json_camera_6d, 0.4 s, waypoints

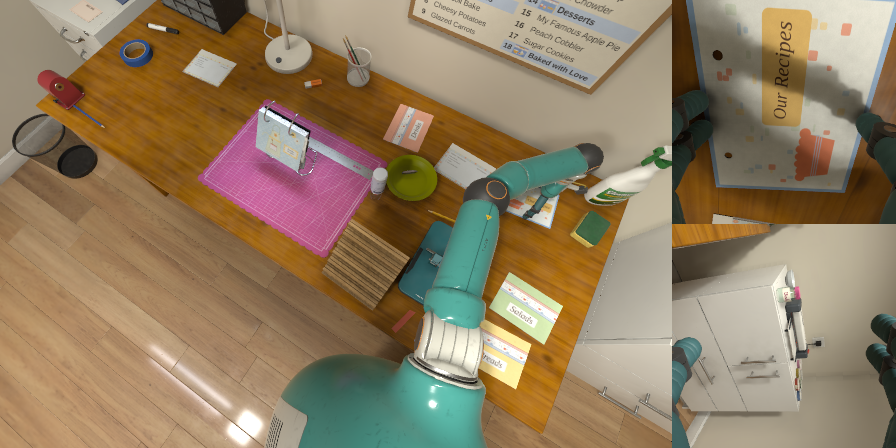R 474 643 569, 59 -70 40, 16 -38 -91, 120, tips 0 -69 145, 12 68 146, -12 68 147. L 604 -78 1009, 2 34 94, -43 85 -30, 105, tips 0 61 146, 12 -60 147, -12 -60 147. Base. Camera 948, -1 -35 -94
{"right": {"position": [0.474, 0.643, 0.569], "rotation": [-0.787, -0.607, 0.112, 0.165, -0.382, -0.909], "gripper": 0.120, "thumb": [0.000, -0.069, 0.145], "index": [0.012, 0.068, 0.146], "middle": [-0.012, 0.068, 0.147]}, "left": {"position": [0.604, -0.078, 1.009], "rotation": [0.903, 0.397, -0.165, -0.430, 0.852, -0.300], "gripper": 0.105, "thumb": [0.000, 0.061, 0.146], "index": [0.012, -0.060, 0.147], "middle": [-0.012, -0.060, 0.147]}, "base": [0.000, 0.000, 0.000]}

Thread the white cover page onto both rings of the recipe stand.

{"right": {"position": [0.473, 0.643, 0.571], "rotation": [-0.787, -0.606, 0.116, 0.162, -0.385, -0.909], "gripper": 0.120, "thumb": [0.000, -0.069, 0.145], "index": [0.012, 0.068, 0.146], "middle": [-0.012, 0.068, 0.147]}, "left": {"position": [0.604, -0.076, 1.013], "rotation": [0.896, 0.409, -0.170, -0.443, 0.844, -0.304], "gripper": 0.105, "thumb": [0.000, 0.062, 0.146], "index": [0.012, -0.060, 0.147], "middle": [-0.012, -0.060, 0.147]}, "base": [-0.001, 0.000, 0.000]}
